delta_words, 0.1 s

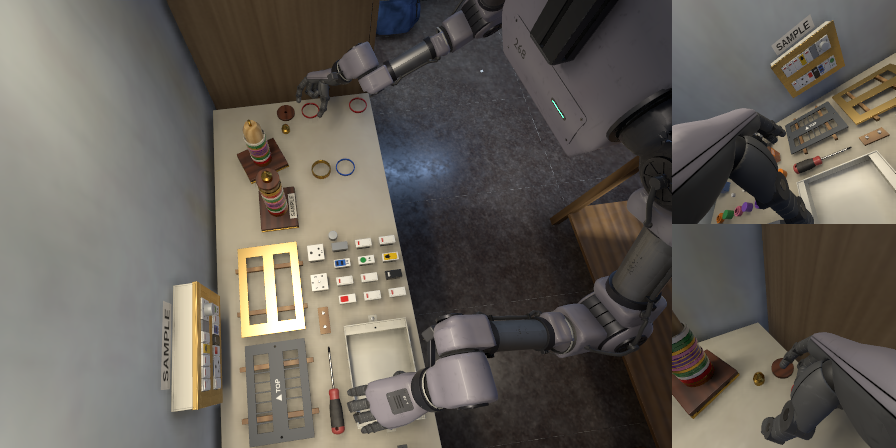R -80 955 750, -31 85 -42, -69 9 72, 47, tips 15 4 123, 24 88 125, 5 44 74, -11 40 66, -27 38 59. L 86 804 -31, 0 100 0, 95 0 30, 96, tips 15 12 123, 26 -105 124, 5 -106 125, -16 -106 122, -40 -102 103. Base. Camera 1062, 0 93 36, 100 0 0

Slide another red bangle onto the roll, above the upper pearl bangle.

R right 43 down 18 away 25 tipaway 1 cw 8 close 1t500500500i500500500m500500500r500500500l500501500 L right 0
